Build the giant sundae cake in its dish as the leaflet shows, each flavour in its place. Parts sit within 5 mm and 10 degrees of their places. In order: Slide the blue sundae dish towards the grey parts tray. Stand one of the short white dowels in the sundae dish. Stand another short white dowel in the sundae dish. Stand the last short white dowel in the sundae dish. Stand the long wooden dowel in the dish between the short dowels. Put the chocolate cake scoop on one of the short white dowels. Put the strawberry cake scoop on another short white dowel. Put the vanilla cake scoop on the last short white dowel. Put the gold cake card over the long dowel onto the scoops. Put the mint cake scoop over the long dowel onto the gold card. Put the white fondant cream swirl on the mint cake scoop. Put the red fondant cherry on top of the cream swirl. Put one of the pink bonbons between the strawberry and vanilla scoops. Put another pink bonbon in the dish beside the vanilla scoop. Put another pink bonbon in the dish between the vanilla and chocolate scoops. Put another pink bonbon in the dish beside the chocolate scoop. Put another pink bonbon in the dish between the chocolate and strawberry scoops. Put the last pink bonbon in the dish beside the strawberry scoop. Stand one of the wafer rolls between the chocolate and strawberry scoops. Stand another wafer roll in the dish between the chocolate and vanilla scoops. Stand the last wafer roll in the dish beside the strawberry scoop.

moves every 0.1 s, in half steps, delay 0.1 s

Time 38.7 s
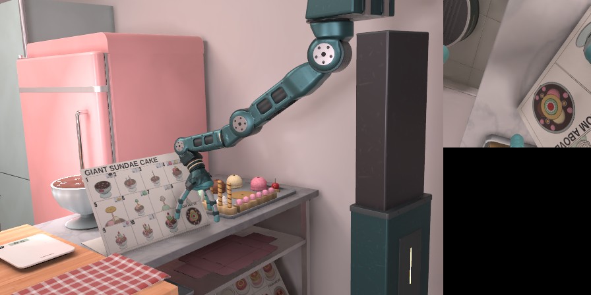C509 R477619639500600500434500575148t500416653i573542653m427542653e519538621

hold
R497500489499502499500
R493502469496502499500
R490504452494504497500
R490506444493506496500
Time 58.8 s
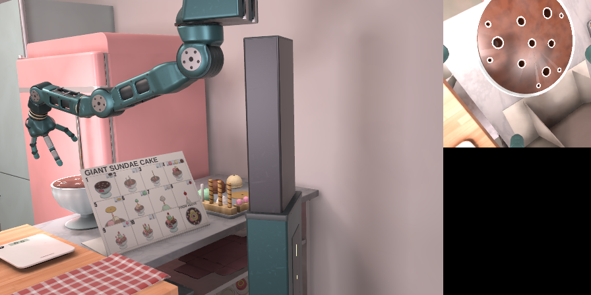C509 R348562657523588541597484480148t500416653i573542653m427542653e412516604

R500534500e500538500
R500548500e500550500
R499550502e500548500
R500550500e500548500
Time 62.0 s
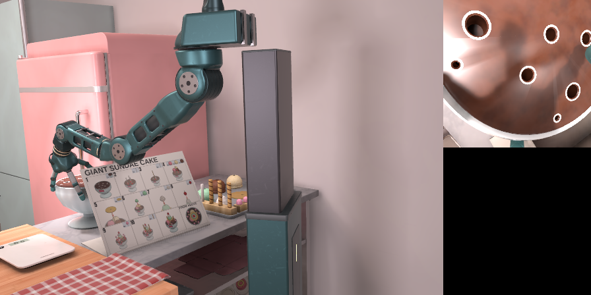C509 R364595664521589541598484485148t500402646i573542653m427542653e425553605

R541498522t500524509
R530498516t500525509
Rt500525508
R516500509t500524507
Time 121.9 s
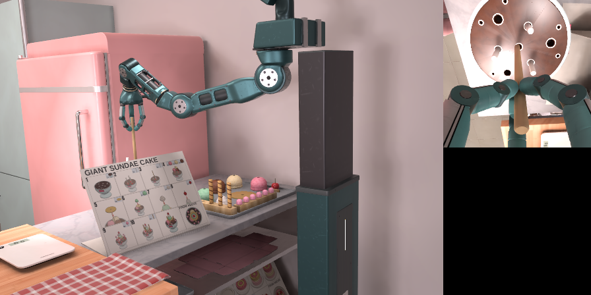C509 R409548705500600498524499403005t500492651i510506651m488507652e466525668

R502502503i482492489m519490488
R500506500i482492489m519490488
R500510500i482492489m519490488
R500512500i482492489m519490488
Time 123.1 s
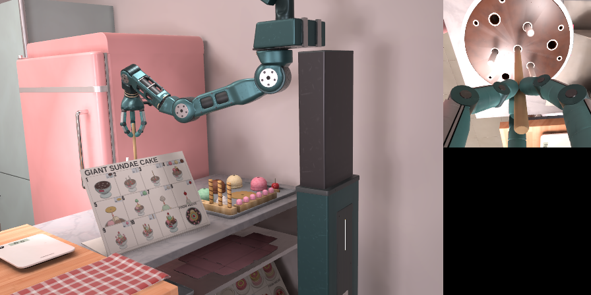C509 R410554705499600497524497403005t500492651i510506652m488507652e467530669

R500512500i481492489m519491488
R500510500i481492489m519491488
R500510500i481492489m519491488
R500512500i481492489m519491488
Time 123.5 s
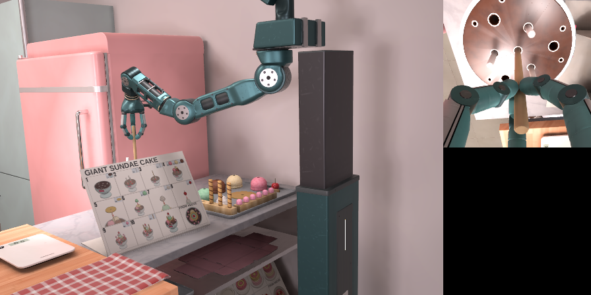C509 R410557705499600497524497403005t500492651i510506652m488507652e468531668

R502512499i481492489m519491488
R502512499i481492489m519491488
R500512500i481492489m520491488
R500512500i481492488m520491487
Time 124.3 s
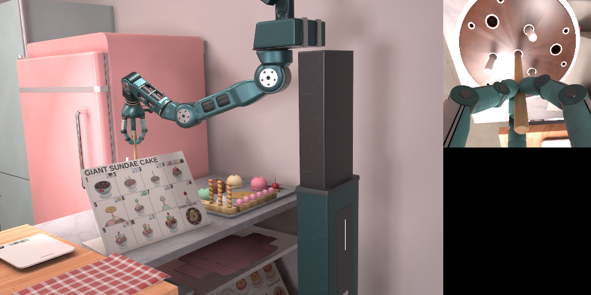C509 R410562705499600497524497403005t500492651i510506651m488507651e469534668

Ri481493489m519491488
Ri481493489m519491488
Rt500510495i482493490m519492489
Rt500505497i491497495m509496495
Rt500500499i499500500m500500501
Rt500499500i501500500m499500500
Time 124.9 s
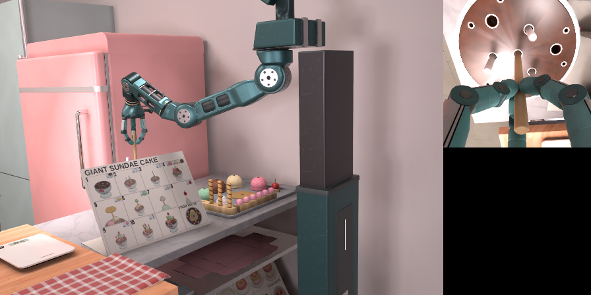C509 R410562705499600497524497403006t500492651i511506652m488507652e469534668

Rt500499500i501501500m499501500
Rt500498500i502501499m499501499
Rt500496500i503501499m498501499
Rt500488501i509505500m492505500
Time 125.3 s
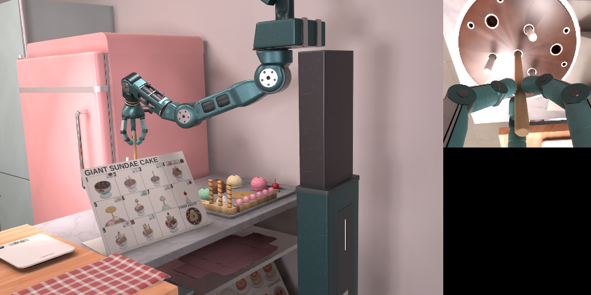C509 R410562705499600497524497403011t500490651i513507651m486508652e469535668

R500498500t500483501i513507501m487507501
Rt500481501i515509501m484509501
Rt500481500i516509501m484509500
Rt500482500i516509500m484509500
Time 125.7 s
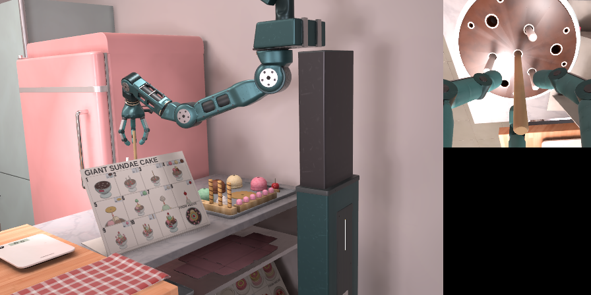C509 R410562705499600497524497403046t500470653i527515652m472516652e469534668

Rt500482500i516509500m484509500
Rt500483500i516509500m484509500
Rt500484500i515509500m485509500
Ri509505500m491505500
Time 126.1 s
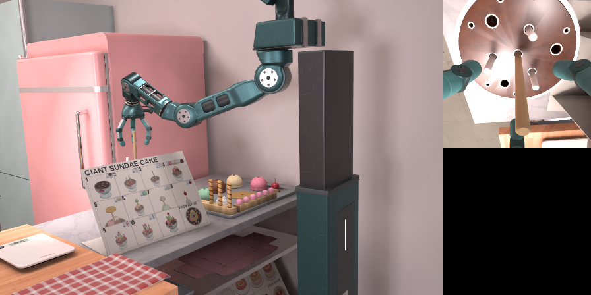C509 R410562705499600497524497403091t500447653i546527653m452528653e469534668

Rm497502500
hold
hold
R501492502
R501480502
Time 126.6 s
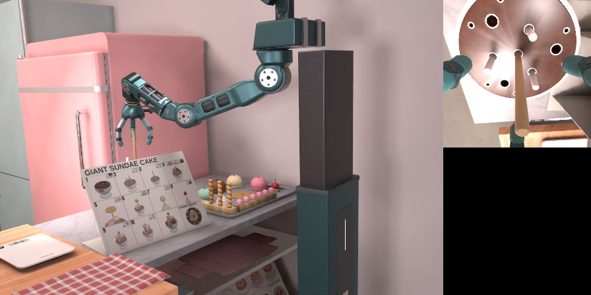C509 R410562705499600497524497403105t500439653i552530653m447531653e469534668

R500464500
R500452500
R501448504
R505452509
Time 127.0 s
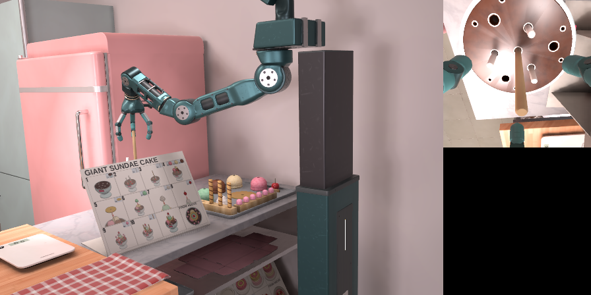C509 R410555705499600497524497403105t500439653i552530653m447531653e467530669

R512462526500502503500
R523472546500504503500
R536488566500504503500
R547500580499506506500
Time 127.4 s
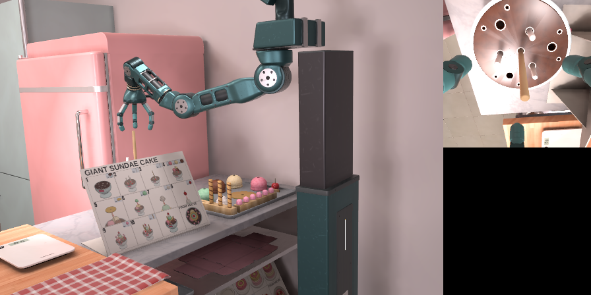C509 R412547710498600497522497403105t500439653i552530653m447531653e468526672

R559516583499506506500
R566532578501506504500
R568548571501506504500
R568558561499506506500
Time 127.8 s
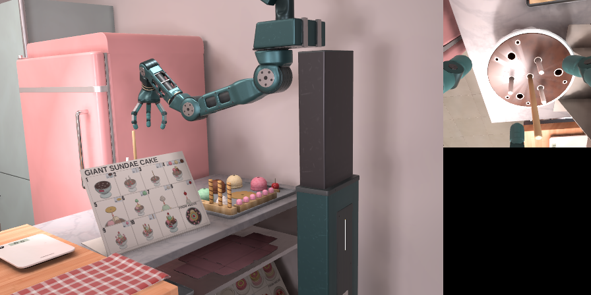C509 R424550727494600497518498402105t500439653i552530653m447531653e475531683

R567564554501504504500
R568570548501504504500
R567574544
R568576541500502503500
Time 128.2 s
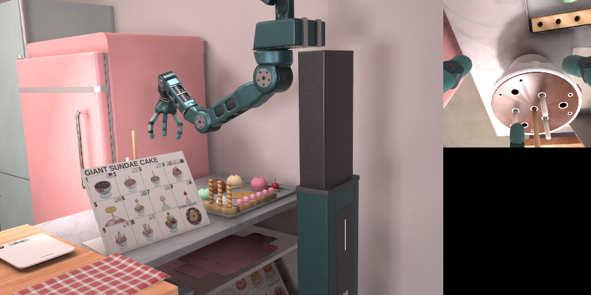C509 R438563739490599497515499401105t500439653i552530653m447531653e487544688

R568576538501502504500
R567578537501504504500
R567578537
R567576537500502503500
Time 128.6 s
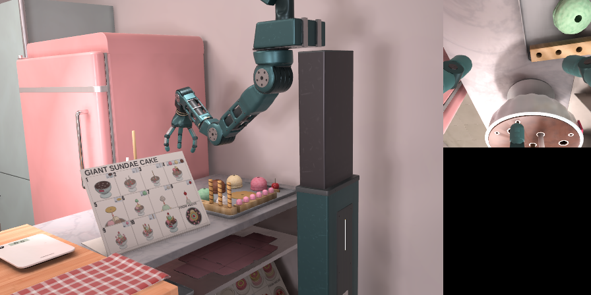C509 R453579748488599497513499401105t500439653i552530653m447531653e499556689

R569576537500502503500
R569576537502504503500
R569574540
R570572542501502502500
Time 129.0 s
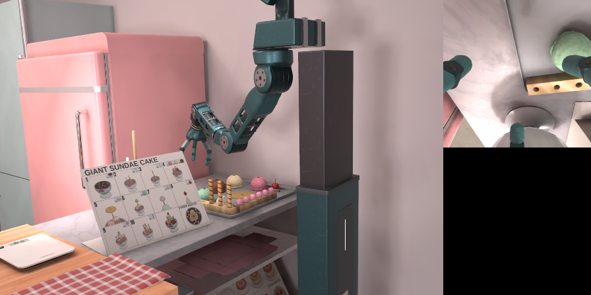C509 R467596756486599498511499401105t500439653i552530653m447531653e510564689

R568566541500502503500
R563560542500502503500
R555550538501502502500
R546540533501502502500
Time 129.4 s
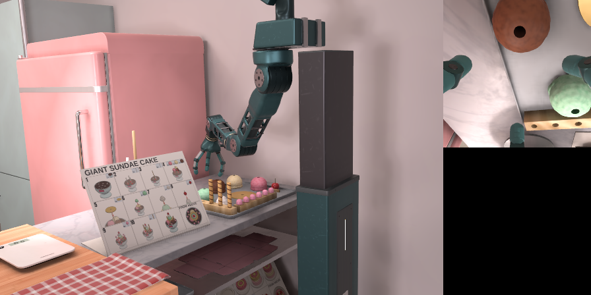C509 R481610765484599497510499401105t500439653i552530653m447531653e519567690

R534528524501502502500
R521518517
R512510509
R505504504
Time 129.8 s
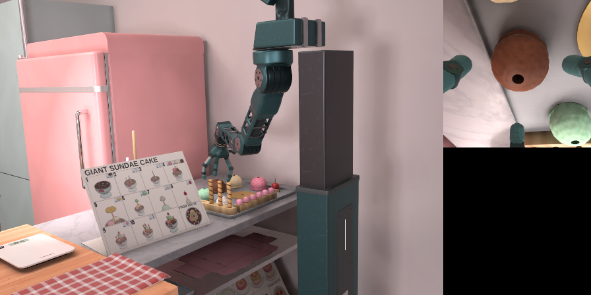C509 R489617770483598498509499400105t500439653i552530653m447531653e523567692

hold
hold
R500502500t500502500
R500514503t500507500i496498500m504498500
R500528503501502502500t500506500
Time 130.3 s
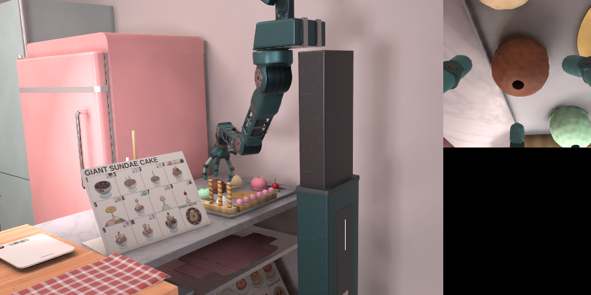C509 R489617771483599498509500400105t500440653i552530653m447531653e523567692

R501538502t500503500i496498500m504498500
R501542502i496498500m504498500
R500534500i496498500m504498500
R500526500t500501500i496498500m504498500
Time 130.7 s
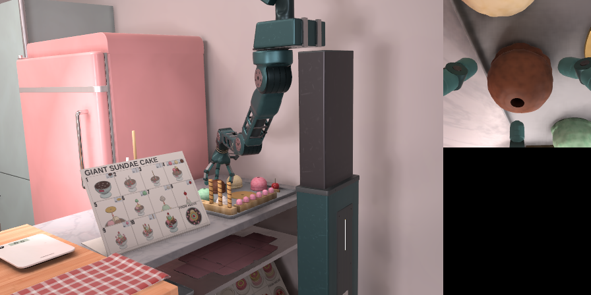C509 R490625771482598498508500400095t500445653i548528653m451528653e524567692

R500516500t500503500i496498500m504498500
Rt500504500i496498500m504498500
Rt500504500i496498500m504498500
R500500500t500505500i496497500m504498500
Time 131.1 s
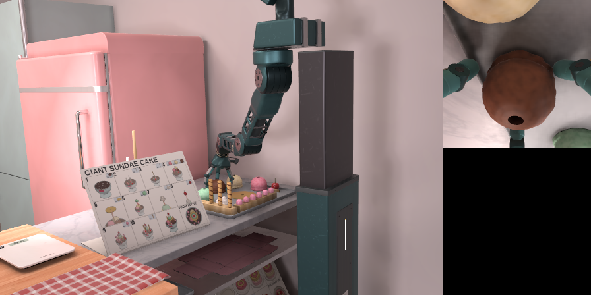C509 R490628771482598499508500400086t500447653i544525653m456526653e523567692

Rt500505500i496497500m504497500
Rt500505500i499500500m504497500
Rt500505500m500500499
Rt500505500i501500500m500500499
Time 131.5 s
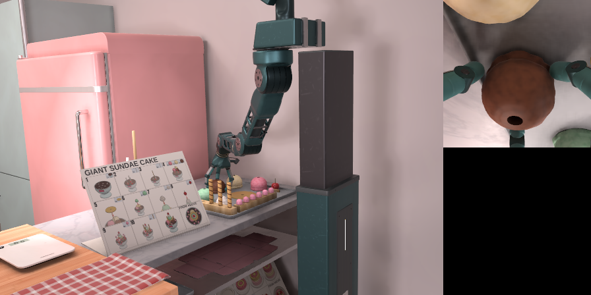C509 R490629771482598499508500400077t500453653i541524653m459524653e523567692

Rt500505500
Rt500501499i498499499m501499500
Rt500503499i494496499m506497500
hold
R500496500
R500486500
R499476498
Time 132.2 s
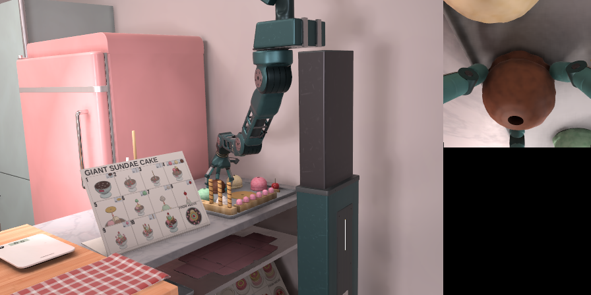C509 R490628771482598499508500400074t500457652i540523652m460523652e523567692

R494468492
R485464484500498500500
R471458472500496500500
R458450459500494500500
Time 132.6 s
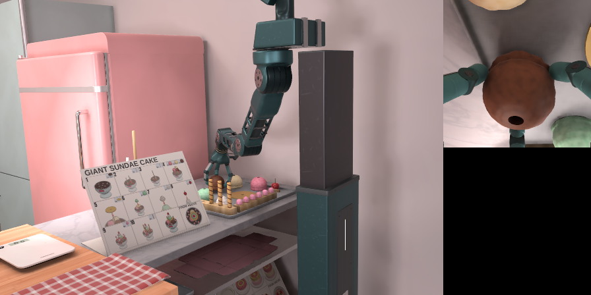C509 R488622770482598499509500400073t500457652i540523652m460523652e523568691

R447444448500494500500
R439440444499494498500
R436436443497494500500
R435436442497494500500
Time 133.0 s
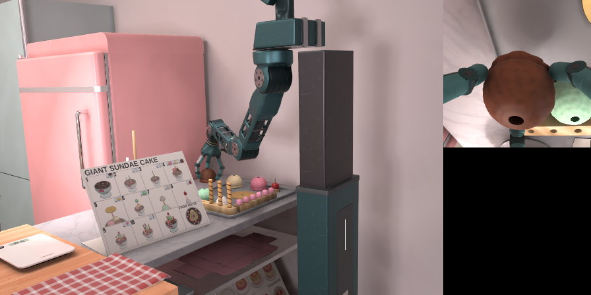C509 R478611760483598499513501401073t500457652i540523652m460523652e519570686

R435436442498494501500
R435434442498494501500
R436434443497492500500
R435436442497492500500
